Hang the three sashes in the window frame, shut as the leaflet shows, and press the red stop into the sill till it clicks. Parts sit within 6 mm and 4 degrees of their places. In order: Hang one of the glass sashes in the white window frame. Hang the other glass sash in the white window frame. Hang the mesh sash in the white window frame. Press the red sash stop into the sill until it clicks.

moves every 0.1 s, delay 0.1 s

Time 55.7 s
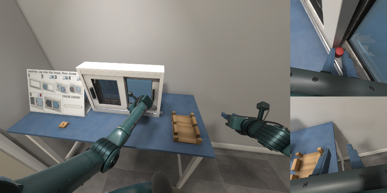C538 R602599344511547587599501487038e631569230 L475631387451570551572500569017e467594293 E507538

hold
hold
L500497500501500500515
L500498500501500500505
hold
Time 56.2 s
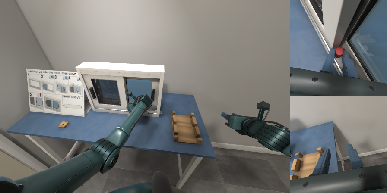C538 R602599345511547587599501487038e631569230 L475631387451571551572500569027e467594293 E507538

hold
L504497500
L507493497
L510488493
L511486487500500500513
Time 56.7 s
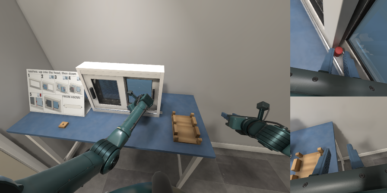C538 R602599344511547587599501487038e631569230 L477628386451571552572499569022e468595292 E507538

L509482483500501501500
L505481480500503501512
L495482475499505500500
L485483471499507500503
L477485468500509500500
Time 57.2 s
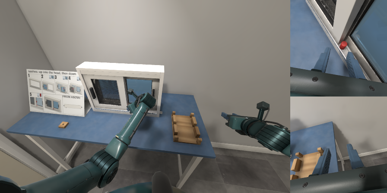C538 R602599345511547587599501487038e631569230 L477618373455571555577500563042e464603283 E507538

L472487467500510501503e468523474
L470487467499510501500
L471487467499510500504
L471487467500510500500
L472488468500510501500
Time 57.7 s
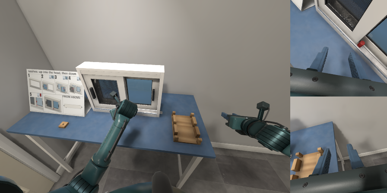C538 R602599345511547587599501487038e631569230 L462610355467571563588500547049e448613268 E507538

L477490474499508501500
L482492480499506500500
L490496489
L496499496500501501500
hold
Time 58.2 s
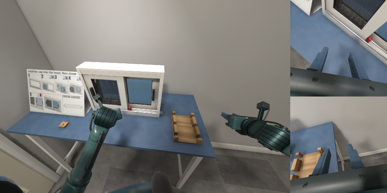C538 R602599345511547587599501487038e631569230 L455606346473571565592501538049e440616261 E507538

L500500501500500500500
hold
hold
hold
hold
